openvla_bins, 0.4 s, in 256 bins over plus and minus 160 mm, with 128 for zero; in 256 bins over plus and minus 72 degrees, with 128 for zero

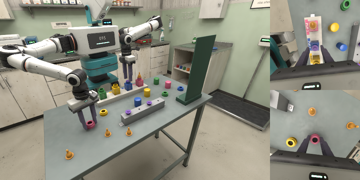R -232 174 649, 3 87 49, -67 38 -64, 46. L -49 -83 893, 3 87 49, 60 38 -71, 50. Base. Camera 485, -3 -87 -49

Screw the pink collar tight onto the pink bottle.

158 72 148 127 114 121 71 169 86 121 128 119 123 100 128 128 128
